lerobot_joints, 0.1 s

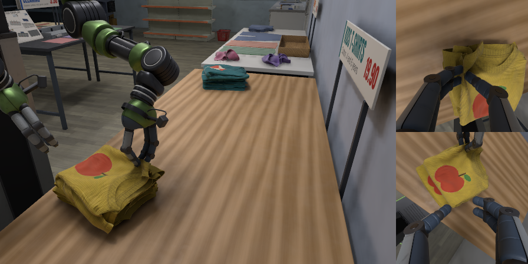R joints -10 -21 116 31 -99 33, 367 -95 183, 46 22 -86, 81 -50 31, 39, tips 0 -29 145, 12 28 147, -12 28 147. L joints -10 10 72 47 -81 83, 513 46 110, 5 -12 -99, -16 -98 11, 1, tips 0 13 146, 12 -5 148, -12 -5 147. Torso joints 828. Base. Camera 965 -415 504, -47 76 -45, 85 53 0
{"right_j1.pos": -10.1, "right_j2.pos": -21.3, "right_j3.pos": 116.0, "right_j4.pos": 30.8, "right_j5.pos": -98.6, "right_j6.pos": 32.7, "right_grip.pos": 31, "right_thumb_x.pos": 0.0, "right_thumb_y.pos": -28.6, "right_thumb_z.pos": 145.1, "right_index_x.pos": 11.5, "right_index_y.pos": 27.9, "right_index_z.pos": 146.8, "right_middle_x.pos": -11.5, "right_middle_y.pos": 27.7, "right_middle_z.pos": 146.6, "left_j1.pos": -10.2, "left_j2.pos": 10.4, "left_j3.pos": 71.9, "left_j4.pos": 47.1, "left_j5.pos": -80.9, "left_j6.pos": 82.5, "left_grip.pos": 0, "left_thumb_x.pos": 0.0, "left_thumb_y.pos": 12.6, "left_thumb_z.pos": 146.0, "left_index_x.pos": 11.5, "left_index_y.pos": -4.7, "left_index_z.pos": 147.7, "left_middle_x.pos": -11.5, "left_middle_y.pos": -5.3, "left_middle_z.pos": 146.8, "t1.pos": 827.6, "forward.pos": 0.0, "left.pos": 0.0, "turn_left.pos": 0.0}

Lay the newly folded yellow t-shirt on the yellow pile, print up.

{"right_j1.pos": -16.9, "right_j2.pos": -21.1, "right_j3.pos": 113.3, "right_j4.pos": 24.7, "right_j5.pos": -95.5, "right_j6.pos": 29.9, "right_grip.pos": 32, "right_thumb_x.pos": 0.0, "right_thumb_y.pos": -28.9, "right_thumb_z.pos": 145.2, "right_index_x.pos": 11.5, "right_index_y.pos": 28.4, "right_index_z.pos": 147.2, "right_middle_x.pos": -11.5, "right_middle_y.pos": 27.4, "right_middle_z.pos": 146.3, "left_j1.pos": -10.2, "left_j2.pos": 10.4, "left_j3.pos": 71.9, "left_j4.pos": 47.1, "left_j5.pos": -80.9, "left_j6.pos": 82.5, "left_grip.pos": 0, "left_thumb_x.pos": 0.0, "left_thumb_y.pos": -23.3, "left_thumb_z.pos": 123.0, "left_index_x.pos": 11.5, "left_index_y.pos": 24.4, "left_index_z.pos": 129.8, "left_middle_x.pos": -11.5, "left_middle_y.pos": 21.5, "left_middle_z.pos": 131.0, "t1.pos": 827.6, "forward.pos": 0.0, "left.pos": -0.1, "turn_left.pos": 0.0}
